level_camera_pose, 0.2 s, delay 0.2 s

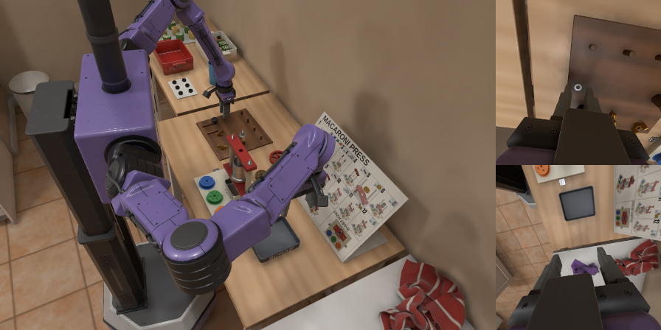R 157 717 523, -1 100 0, 90 1 44, 70. L -54 1005 1228, 0 100 0, 43 0 -90, 27. Base. Camera 1825, 4 74 67, 100 -5 0
R539679381499600500590501544070 L486751557500600500543500410027 B500500500

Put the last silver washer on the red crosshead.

L486754557
